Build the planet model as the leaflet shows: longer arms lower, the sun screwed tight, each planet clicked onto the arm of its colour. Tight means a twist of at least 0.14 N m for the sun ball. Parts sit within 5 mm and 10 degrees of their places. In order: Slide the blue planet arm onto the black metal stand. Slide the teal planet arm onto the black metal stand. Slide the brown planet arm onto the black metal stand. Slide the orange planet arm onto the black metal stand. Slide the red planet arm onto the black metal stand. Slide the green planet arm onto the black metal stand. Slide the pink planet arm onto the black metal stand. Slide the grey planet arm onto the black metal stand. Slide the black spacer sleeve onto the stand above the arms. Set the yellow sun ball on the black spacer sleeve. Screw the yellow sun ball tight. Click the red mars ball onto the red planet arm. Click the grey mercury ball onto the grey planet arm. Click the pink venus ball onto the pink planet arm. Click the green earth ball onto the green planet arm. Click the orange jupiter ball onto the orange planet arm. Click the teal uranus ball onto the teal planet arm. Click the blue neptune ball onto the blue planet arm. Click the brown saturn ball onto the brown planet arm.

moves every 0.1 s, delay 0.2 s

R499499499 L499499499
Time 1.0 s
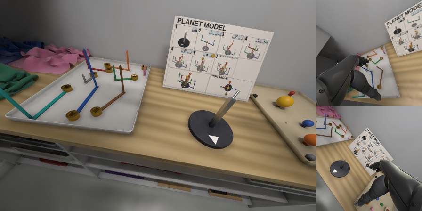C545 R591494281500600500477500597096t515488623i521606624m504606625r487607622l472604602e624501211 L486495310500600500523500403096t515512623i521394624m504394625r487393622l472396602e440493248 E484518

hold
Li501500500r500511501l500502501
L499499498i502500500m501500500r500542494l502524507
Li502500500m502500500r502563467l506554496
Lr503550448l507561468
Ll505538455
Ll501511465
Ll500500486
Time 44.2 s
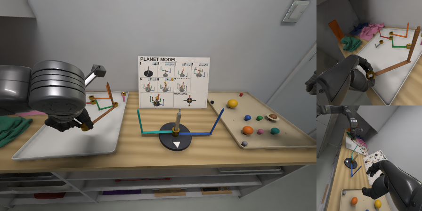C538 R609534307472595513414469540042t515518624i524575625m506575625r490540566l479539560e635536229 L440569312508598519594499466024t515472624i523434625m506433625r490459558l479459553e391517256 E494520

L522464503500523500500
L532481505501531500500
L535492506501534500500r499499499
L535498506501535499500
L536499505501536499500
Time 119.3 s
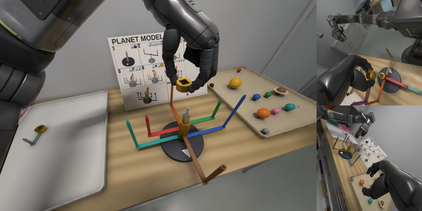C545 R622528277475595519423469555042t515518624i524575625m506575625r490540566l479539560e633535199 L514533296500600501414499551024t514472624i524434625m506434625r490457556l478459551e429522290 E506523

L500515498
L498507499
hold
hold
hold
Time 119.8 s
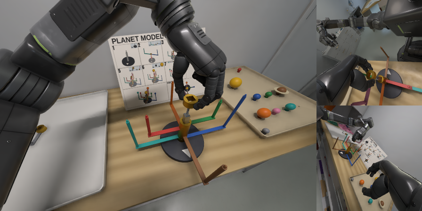C545 R621528277475595519423469555042t515518624i524575625m506575625r490540566l479539560e633535199 L517541294500600501420499560024t514472624i524434625m506434625r490457556l478459551e434527292 E506523

hold
L499505501499501500500
L499512502497501500500
L500518502
L499518500
L499516499
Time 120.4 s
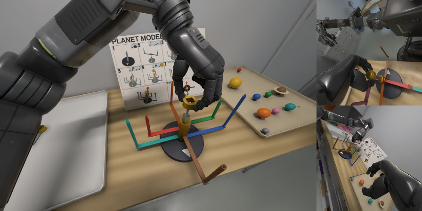C545 R621528277475595519423468555042t515518624i524575625m506575625r490540566l479539560e633535199 L517544295500600499421500561024t514472624i524434625m506434625r490457556l478459551e434529293 E506523

L499513499
L499511499e498506501
L499510499e497504500
L499513499e498506501
L499516499e496509501
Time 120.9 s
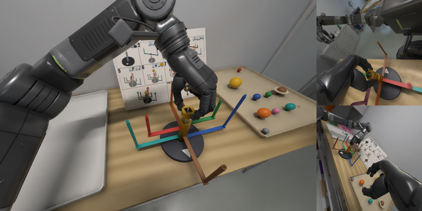C545 R621528277475595519423469555042t515518624i524575625m506575625r490540566l479539560e633535199 L517552295500600498421501561024t514472624i524434625m506434625r490457556l478459551e432534294 E506523

L499514500
L499509499
L499504499
hold
hold
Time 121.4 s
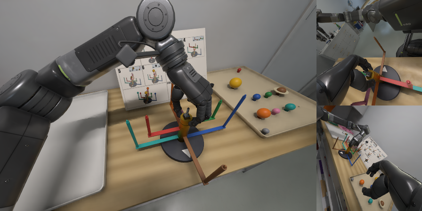C545 R621528277475595518423469555042t515518624i524575625m506575625r490540566l479539560e633535199 L517559295500600499421501561024t514472624i524434625m506434625r490457556l478459551e430538294 E506523

hold
Lt501487497i499507498m500507498
Lt500501500i500501500m500501500
Li500499500m500499500
Lt500501500i500498500m500498500
Lt500501500i500498500m500498500
Lt500502500i500497500m500497500
Lt500507500i500492500m500493500r500502503l500501502
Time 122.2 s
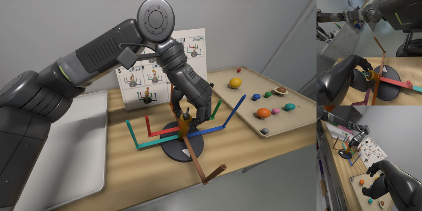C545 R621528277475595519423469555042t515518624i524575625m506575625r490540566l479539560e633535199 L517560295500600499421501561028t514475624i524432625m506432626r490457556l478459551e430538295 E506523

Lt501506500i500494500r500503504l500502505
Lr500502506
hold
Ll501500502
Lr500500502
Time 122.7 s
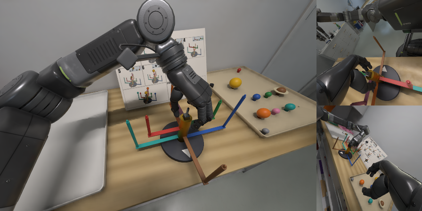C545 R621528277475595519423469555042t515518624i524575625m506575625r490540566l479539560e633535199 L517560295500600499421501561041t515481624i524425626m506425626r490460560l478461555e430538295 E506523

L499495499r500500502l500500502
L499487499m501500500r500500502l500500502
L498474499r500500502
L497461499r500500502
L489454500501498499500e501475494
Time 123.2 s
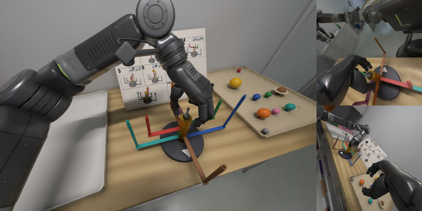C545 R621528277475595519423469555042t515518624i524575625m506575625r490540566l479539560e633535199 L517557295500600498421501561042t515482624i524425626m506425626r490460564l478461559e431537294 E506523

L475455501501494499500l500500501e487477492
L459467503501491499500e468487490
L447483504501488499500e454497488
L442496505501487499500e445505484
L441502504502486499500
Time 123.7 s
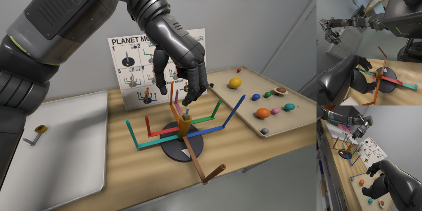C545 R621529277474595519423468555042t515518624i524575625m506575625r490540566l479539560e633535199 L506538296501600500416501554042t515482624i524425626m507425626r490460566l478461560e426528291 E506523

L441503504502486500500
L442503504501486500500
L440503505501486500500e454511472
L440503504502487500500e457509469
L440503504502487500500e460511467
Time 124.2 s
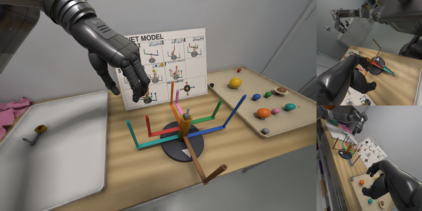C545 R622528277474595519423468555042t515518624i524575625m506575625r490540566l479539560e633535199 L477539299502600503405501532042t515482624i524425626m507425626r490460566l478461560e399532282 E506523

L441503504502487500500e465511467
L441503504501486500500
L441503504501486500500
L441503505502486501500
L442503505502487501500
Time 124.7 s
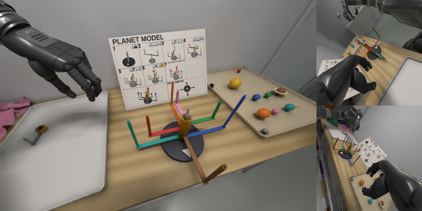C545 R622529277475595519423468555042t515518624i524575625m506575625r490540566l479539560e634535200 L448541302502600506400501509042t515482624i524425626m507425626r490460566l478461560e379538265 E506523

L442503504502487501500
L442503504502486501500
L441503504502486501500
L441503505501486501500e488505475
L442503505502486501500e491503478
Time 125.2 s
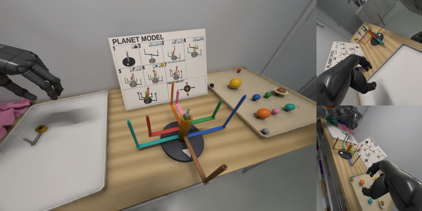C545 R622528277475595519423468555042t515518624i524575625m506575625r490540566l479539560e634535200 L419543306499600510401501485042t515482624i524425626m507425626r490460566l478461560e369544250 E506523

L442504505502486501500e493503481
L445510504502487501500
L450520503501489501500
L461532503501491501500
L474542502501494501500
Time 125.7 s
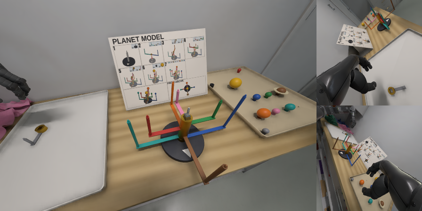C545 R622528277475595519423469555042t515518624i524575625m506575625r490540566l479539560e634535200 L390547309496599512408501462042t515482624i524425626m507425626r490460566l478461560e364546238 E506523

L486547501501496501500
L495547499
L499540499
L500529499
L500517499
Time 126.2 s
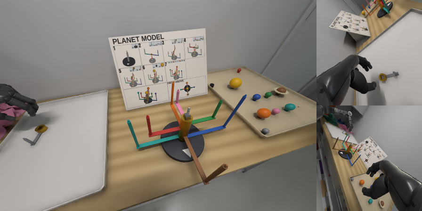C545 R622528277475595519423469555042t515518624i524575625m506575625r490540566l479539560e634535200 L380569310494599512411500454042t515482624i524425626m507425626r490460566l478461560e361550227 E506523

hold
hold
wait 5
L501499500
hold
L501499499
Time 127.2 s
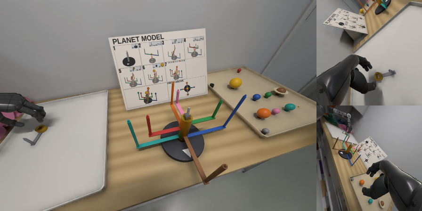C545 R622528277475595519423469555042t515518624i524575625m506575625r490540566l479539560e634535200 L380575310494599512411500455042t515482624i524425626m507425626r490460566l478461560e361551223 E506523

hold
hold
hold
L500507497500501500500
L500515496
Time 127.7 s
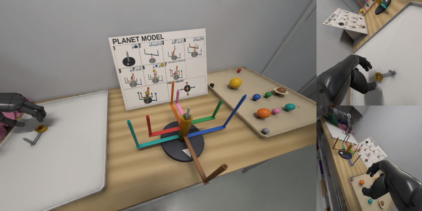C545 R622528277475595519423469555042t515518624i524575625m506575625r490540566l479539560e634535200 L381575310494599512411500455042t515482624i524425626m507425626r490460566l478461560e361551223 E506523

L500522496500501500500
L501522497
L500518498
L500512499
hold
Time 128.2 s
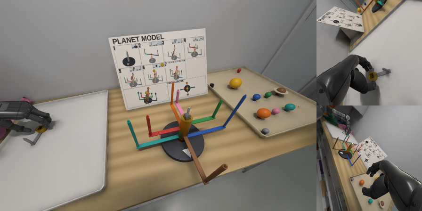C545 R622528277475595519423469555042t515518624i524575625m506575625r490540566l479539560e634535200 L381584308494599512410500456042t515482624i524425626m507425626r490460566l478461560e361551220 E506523

L500501499
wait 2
Lt500495500i500505500m500506500
hold
Lt500495500i500505500m500506499
Lt500496500i500506500m500506500
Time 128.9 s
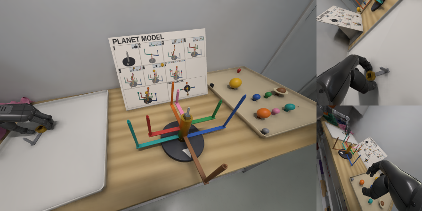C545 R622528277475595519423469555042t515518624i524575625m506575625r490540566l479539560e634535200 L381586309494599513410501456037t515479624i524426626m507428626r490460566l478461560e361551219 E506523

Lt500496500m500506500
Lt500496500i500506500m500501500
Lt500501500i500506500m500499499
Li500506500
Li500507500
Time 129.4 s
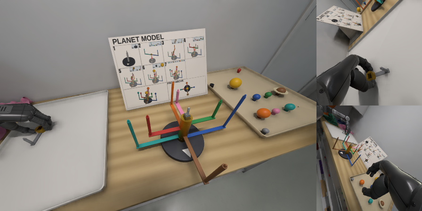C545 R622528277475595519423469555042t515518624i524575625m506575625r490540566l479539560e634535200 L381586309494599513410501456028t515476625i524433626m507432626r490460566l478461560e361551219 E506523

Lt500492499i499503499m499504499l501500499
Lt502481495i499506497m499508497r500500497l501500498
Lt503472492i498510496m499512496l501500497
L500496499t503473491i498512496r500500497
L500489499i498513496m500512496r500500497l501500497
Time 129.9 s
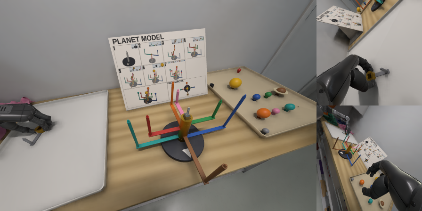C545 R622528277475595519423469555042t515518624i524575625m506575625r490540566l479539560e634535200 L381586309494599512410501456024t515474624i524436625m506433625r490460565l479461558e361551219 E506523

L500476500t502479493i498512496m500511496r500500497
L500462500t501483495i499510497m500509497r500500497l500500498
L500450499t501482495m500510497r500500497l500500498
L500443499t502479494i498511497m500511496l500500498
L500439499t502476492i498512496m500512495r500499497l500499498
